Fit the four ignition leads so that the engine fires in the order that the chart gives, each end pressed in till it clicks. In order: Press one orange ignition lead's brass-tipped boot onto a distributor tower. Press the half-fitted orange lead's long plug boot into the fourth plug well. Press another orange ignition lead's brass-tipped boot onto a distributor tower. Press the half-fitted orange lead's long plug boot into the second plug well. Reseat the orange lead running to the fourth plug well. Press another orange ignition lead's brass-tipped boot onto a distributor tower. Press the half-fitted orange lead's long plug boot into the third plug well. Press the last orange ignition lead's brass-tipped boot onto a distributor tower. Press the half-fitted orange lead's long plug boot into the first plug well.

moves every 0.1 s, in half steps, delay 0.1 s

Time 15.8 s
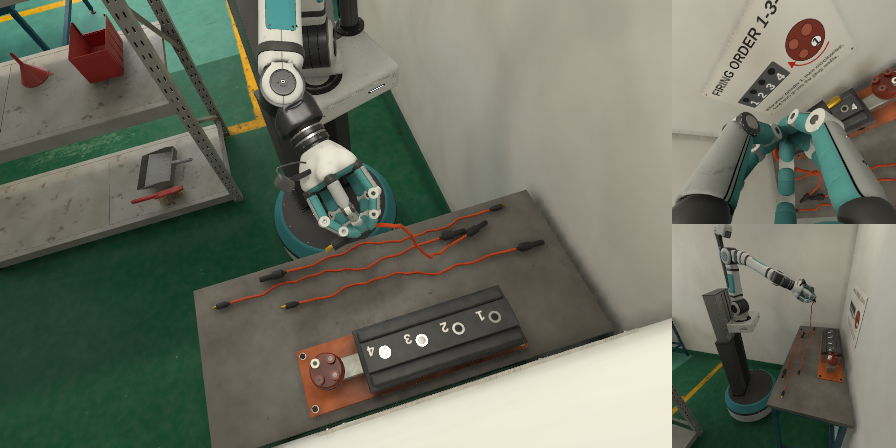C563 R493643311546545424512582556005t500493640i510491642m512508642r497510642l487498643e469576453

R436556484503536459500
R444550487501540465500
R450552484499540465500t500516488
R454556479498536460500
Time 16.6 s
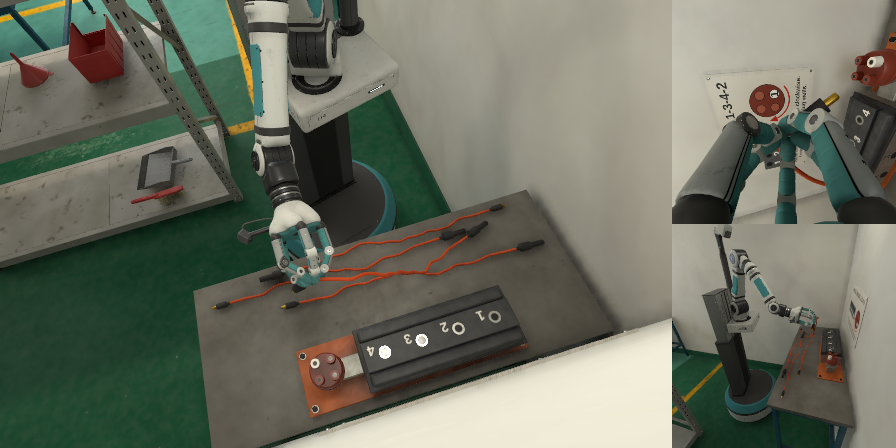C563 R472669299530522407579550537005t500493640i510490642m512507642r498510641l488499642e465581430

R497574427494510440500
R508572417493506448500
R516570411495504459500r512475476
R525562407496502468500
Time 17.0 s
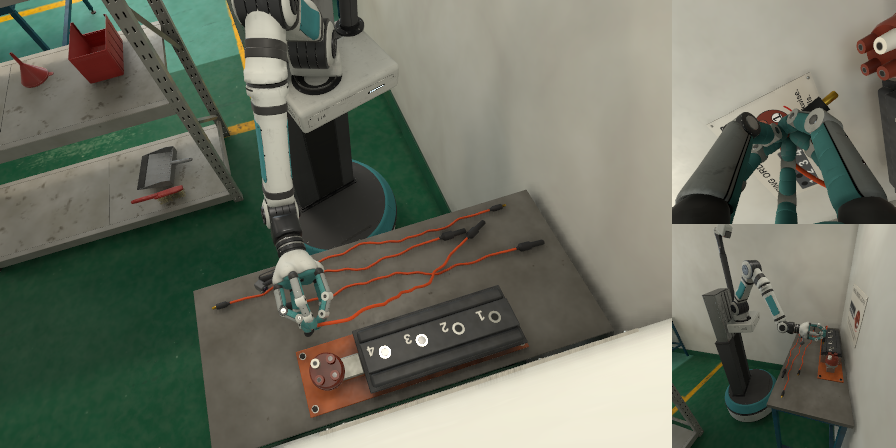C563 R473687278529504404595510530005t500493640i510490642m512507642r500510641l489499642e461601396

R529550417498500479500
R524536434499500489500
R517518459499500496500i471517473r510475477l528505475
R508502486
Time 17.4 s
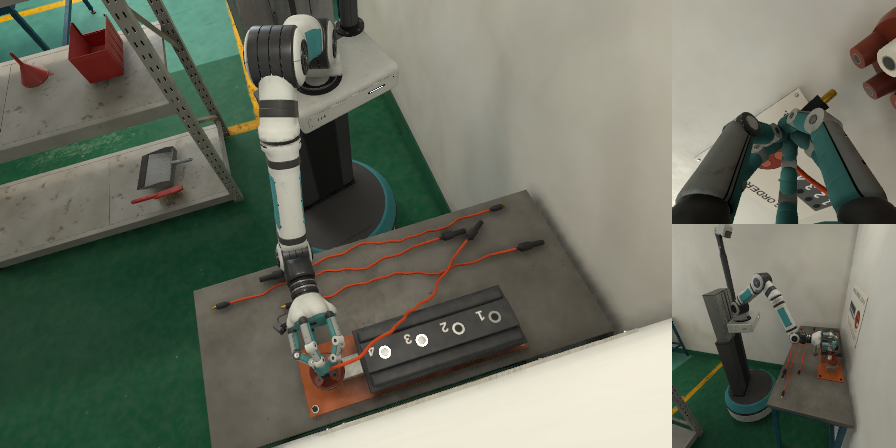C563 R477696263529500404596500529004t500493640i510489642m513506642r502509640l491500641e463614386

Rr509476478
Rt500517487
hold
Rm476477473
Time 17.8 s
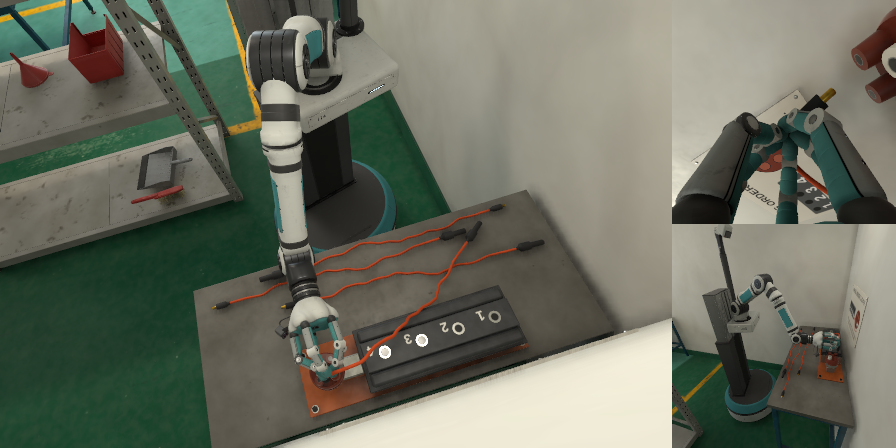C563 R478696262529500404596500529004t500493640i510489642m513506642r502509640l491500641e464616385

hold
R503496503r509476478
hold
R501498502501500498500
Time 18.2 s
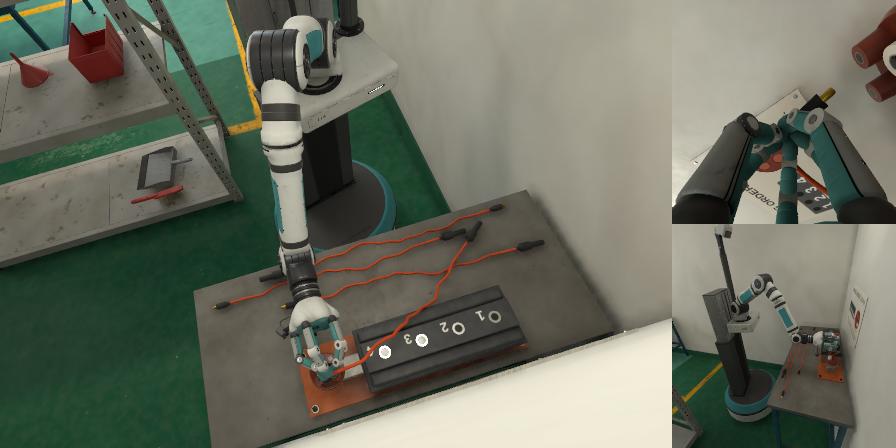C563 R478696262529500404596500529004t500494640i510489642m513506642r502509639l491501641e464615385

hold
hold
R501502504502500494500
R500506506504500487500
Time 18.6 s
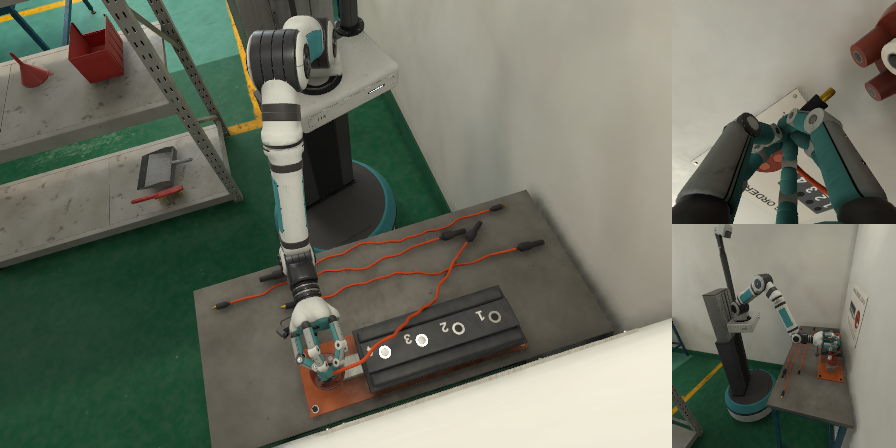C563 R478696262529500404596499529004t500494640i510489642m513506642r502509639l491501641e464615385

R502508507505500483500
R502508507504500485500
R500508506504500485500
R500508506504500485500
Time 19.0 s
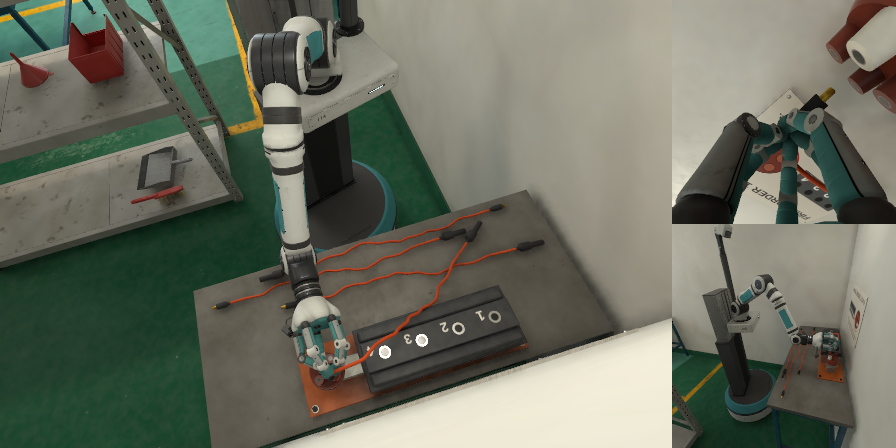C563 R479699263529500404595487529004t500494640i510489642m513506642r502509639l491501641e464616384

R501510504504500487500
R501510504503500490500t500515489i473517476m477479476r507478481l525504479
Rt500511492i477515481m480483482r505482486l521502484
Rt500509494i480515484m481485485r503483489l518502487
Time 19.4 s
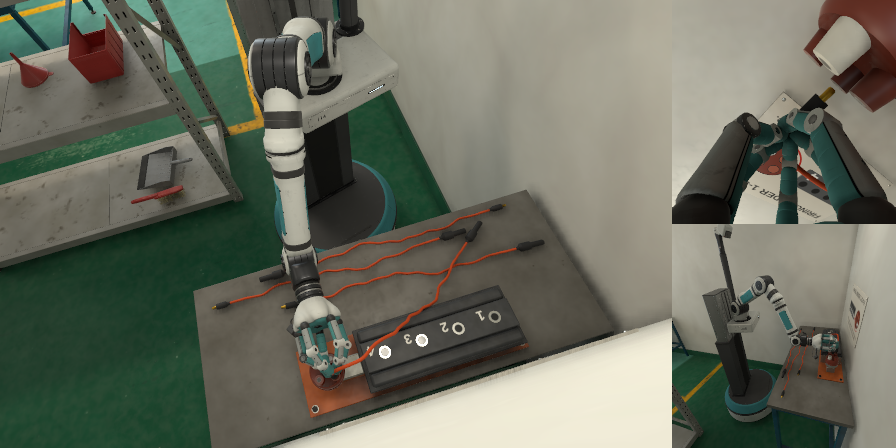C563 R479701264530500404593478529004t500494640i510489643m513506642r502509639l491501641e464618383

hold
Rt500511493i477515482m479483482r504481487l521502485
Rt500513491i475516479m478481479r506480484l523503482
Rt500515489i472517475m476478475r508477480l526504478
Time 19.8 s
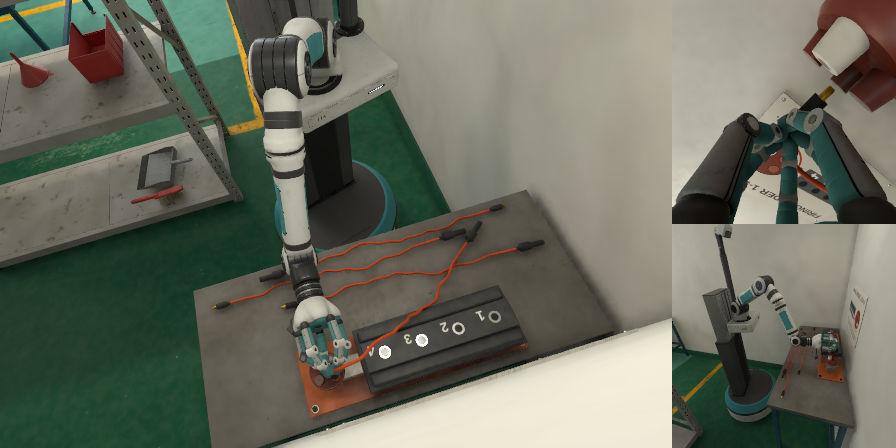C563 R479701264529500404593478529004t500494641i510489643m513507643r503509640l491500641e464618383

Rt500517487i470518472m474477472r509475478l528505475
R499498502
R499502502501500496500i469518471m474477472r509475477l528504475
R499506504502500492500t500513491i475516479m478481479r506479484l523503482
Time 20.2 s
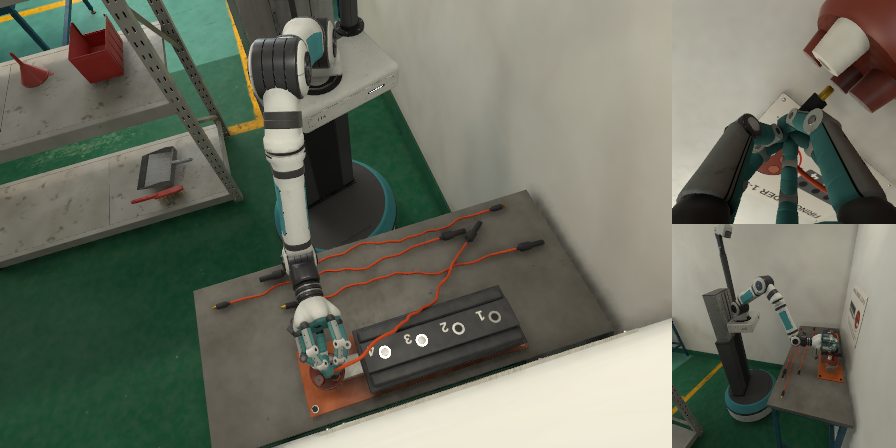C563 R479701264529500404593477529004t500494641i509488643m513506643r503509640l492501641e464618383

R499506504502500494500t500508495i481515486m482487487r502485491l516501489
R499506502t500503498i488513491m486492492r498490496l510499494
R501508502t500503498
R501510502t500507496i484515487m483488488r501486492l515500491
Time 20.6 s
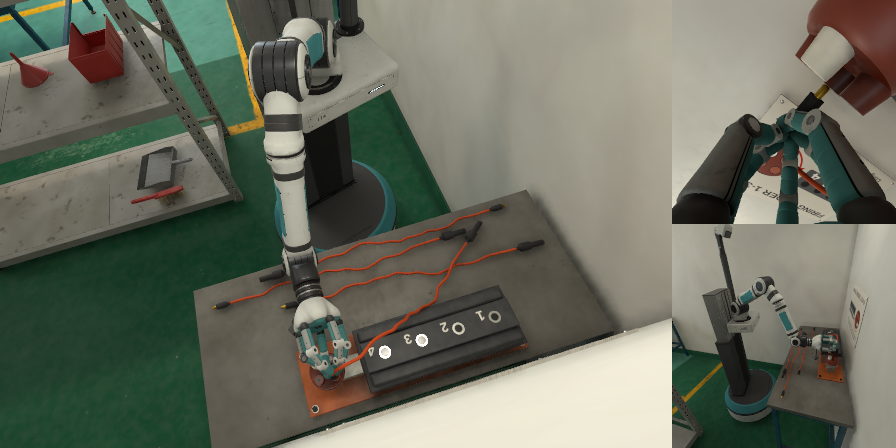C563 R479703264530499404592474529004t500494641i509488644m513506644r503509640l491501642e464619382

Rt500510494i480516484m480485484r503483489l519501487
Rt500512492i476517480m478482481r505480485l522502484
R499508504t500515489i473518476m476479476r507477481l526503480
Rt500517486i470519471m474476472r509474477l529504475
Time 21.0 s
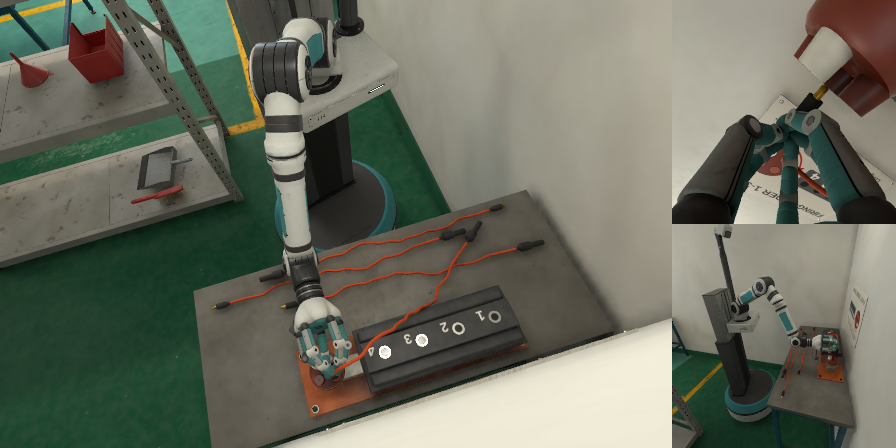C563 R479703264530499404592474529004t500495641i509488644m513506644r503509640l491501642e464620382

Rt500519485i468520469m473475470r510473475l530504474
hold
hold
R499506504
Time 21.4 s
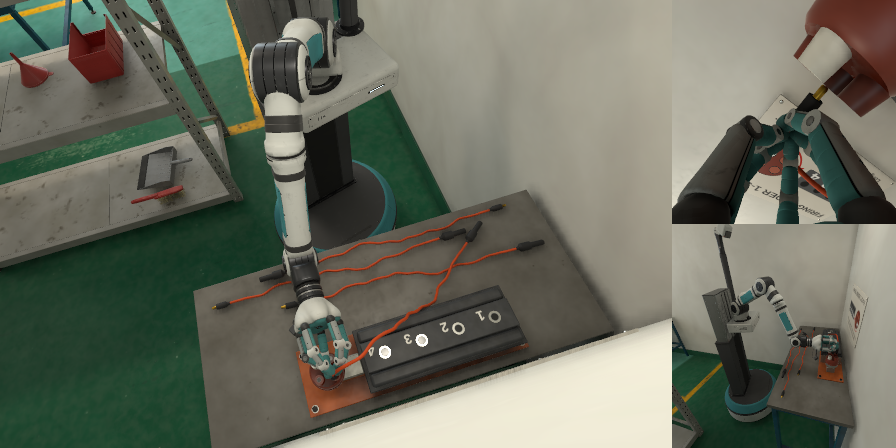C563 R479703264530499404592474529003t500495641i509488644m513506644r503510640l492502642e464620382

R499502504
R499500504
R499496504
R497494503
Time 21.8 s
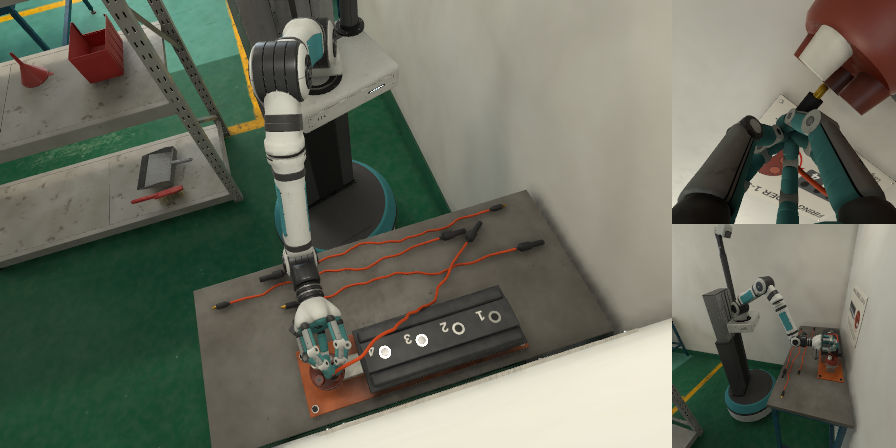C563 R479702264530500404592474529003t500495641i509488644m513506644r503510640l492502642e464619382

R498490501
R499488502t500514489i473518477m477480477r506477482l524502481
R501490502t500509494i480516484m481486485r502482489l517500488
Rt500506497i484514489m483489489r500486493l513499492
